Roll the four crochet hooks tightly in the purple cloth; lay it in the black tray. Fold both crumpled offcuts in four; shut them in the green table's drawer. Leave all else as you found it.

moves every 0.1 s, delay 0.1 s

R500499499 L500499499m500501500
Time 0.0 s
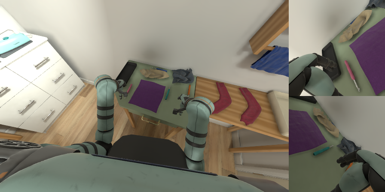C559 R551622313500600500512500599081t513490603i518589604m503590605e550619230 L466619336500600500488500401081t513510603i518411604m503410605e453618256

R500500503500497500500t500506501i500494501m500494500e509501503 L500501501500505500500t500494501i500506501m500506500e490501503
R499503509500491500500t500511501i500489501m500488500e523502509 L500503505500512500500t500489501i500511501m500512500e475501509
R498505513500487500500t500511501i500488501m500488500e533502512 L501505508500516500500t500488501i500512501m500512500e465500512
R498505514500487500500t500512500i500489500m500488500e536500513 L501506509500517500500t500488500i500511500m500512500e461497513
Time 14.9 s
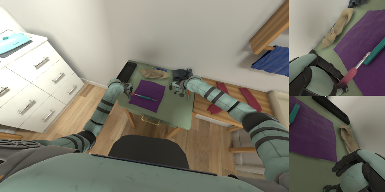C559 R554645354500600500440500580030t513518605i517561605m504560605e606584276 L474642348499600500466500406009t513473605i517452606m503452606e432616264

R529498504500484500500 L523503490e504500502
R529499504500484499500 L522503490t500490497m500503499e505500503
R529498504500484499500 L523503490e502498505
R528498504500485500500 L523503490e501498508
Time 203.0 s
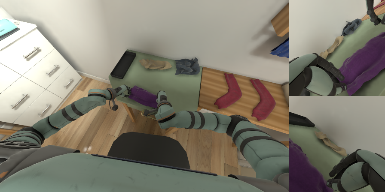C562 R519621315490594533521470593004t513530604i518547605m503547606e593597271 L474627324528595512450525417005t513469604i518452605m504452605e389594257

R518489497495499500500t500487500i500514500m501512500 L513491502498499503500t500514500i500486500m500487500
R518489497495500499500t500485500i500516500m501513500e515491499 L513490502498499504500t500517500i500483500m500484500
R518490497495500499500i500511500m500511500 L513490501498499504500t500519500i500482500m500482500
R518489497495500499500 L513491501497499503500t500516500i500485500m500484500
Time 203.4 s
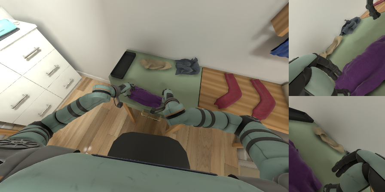C562 R527617314491596525520477595032t513517605i518562605m504561606e598594270 L479623326523597510450520416035t513484604i518436606m503437605e394596263

R517489497495500499500 L515493502497498504500m500490500
R517490498496499499500 L518496503498498505500
R521491503496499498500t500499500 L518497503498498505500
R524491508496499498500e521477501 L518497503498498505500
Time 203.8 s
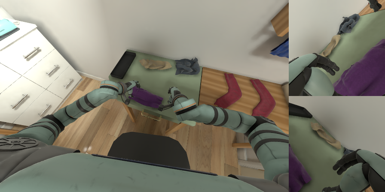C562 R535613313492598518518483597040t513514605i518566605m503566606e605590268 L486621327517598506451513414060t513497604i518424606m503424605e401599271

R525491511496499498500 L518498503498498505500
R524491512496499498500 L518498503498498504500
R524491511496499498500 L518498503498498504500
R524491511496498498500 L517498502498498505500
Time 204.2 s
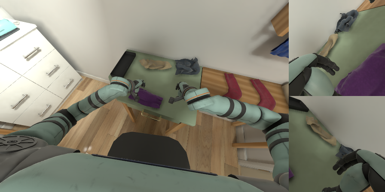C562 R545610318495599512516489598040t513513605i518566605m503566606e614580268 L493621328510600503453507412061t513498604i518424606m503424605e411601278

R524491511496498498500 L513501501498499504500
R524491511496499498500 L509504499499500503500
R524491511496499498500 L506505499500499503500
R524491511496499498500 L505505499499499503500
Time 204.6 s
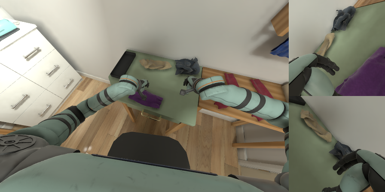C562 R556607323497600506514495599040t513513605i518566605m503566606e621571265 L498623329503600501454502411061t513498604i518424606m503424605e419602282

R524491510497499498500 L506505499499500503500
R522492510497499498500 L506506500
R514494506498499499500 L504507500500500501500
L500509499
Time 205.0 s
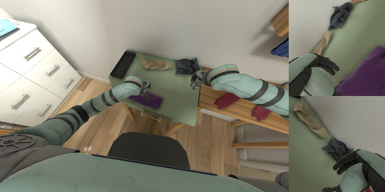C562 R566604328500600500512500599040t513513605i518566605m503566606e625564263 L501626329500600499455499411061t513498604i518424606m503424605e423603283

L499510499
L499510499
L499510499
L499509499
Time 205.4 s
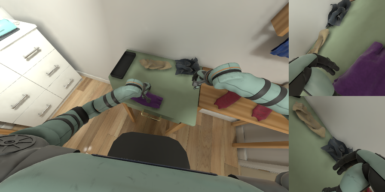C562 R567603328500600500512500599040t513513605i518566605m503566606e626563262 L501631329499600499455499411061t513498604i518424606m503424605e423604282

L499508499
L499506499
L500505499
L500505499
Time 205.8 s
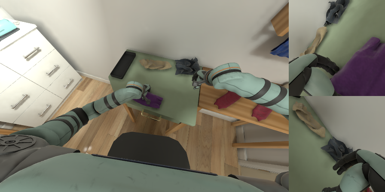C562 R566603328500600500512500599040t513513605i518566605m503566606e626563262 L501635329499600499455499411061t513498604i518424606m503424605e423604280

hold
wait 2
L499499500
Lt500495500i500502500m500503500
L499499499501500500500t500493500i500504500m500505500
